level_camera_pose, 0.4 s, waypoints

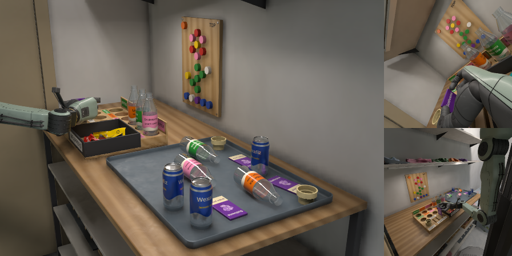R -440 392 1550, -50 7 86, 87 1 50, 30, tips 21 23 130, 22 89 130, 8 54 76, -13 52 68. Base. Camera 523, 0 31 95, 100 0 0
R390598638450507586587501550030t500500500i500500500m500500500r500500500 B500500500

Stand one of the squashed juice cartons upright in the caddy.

R390599637451508586587500550014t500506498i501494498m500499501r500499501
